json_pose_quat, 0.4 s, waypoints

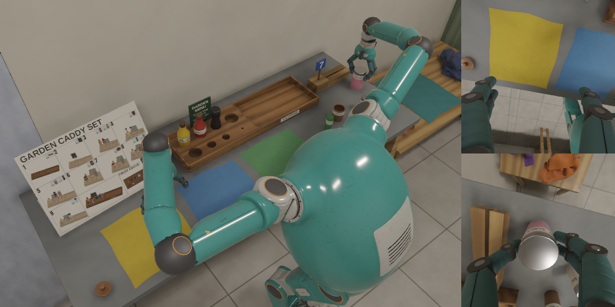R 358 -684 894, 0 -1 -100, -99 -13 0, 49, tips 0 -34 145, 12 32 147, -12 32 147. L 341 393 1024, 1 0 -100, 0 -100 0, 126, tips 0 75 145, 12 -74 147, -12 -74 147. Base. Camera -344 790 2074, 48 -47 -74, -70 -71 0
{"right": {"position": [0.358, -0.684, 0.894], "rotation": [0.004, 0.752, -0.659, 0.001], "gripper": 0.049, "thumb": [0.000, -0.034, 0.145], "index": [0.012, 0.032, 0.147], "middle": [-0.012, 0.032, 0.147]}, "left": {"position": [0.341, 0.393, 1.024], "rotation": [0.002, 1.000, 0.000, 0.005], "gripper": 0.126, "thumb": [0.000, 0.075, 0.145], "index": [0.012, -0.074, 0.147], "middle": [-0.012, -0.074, 0.147]}, "base": [0.000, 0.000, 0.000]}

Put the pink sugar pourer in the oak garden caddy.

{"right": {"position": [0.358, -0.684, 0.896], "gripper": 0.031, "thumb": [0.000, -0.010, 0.139], "index": [0.012, 0.014, 0.142], "middle": [-0.012, 0.014, 0.142]}}
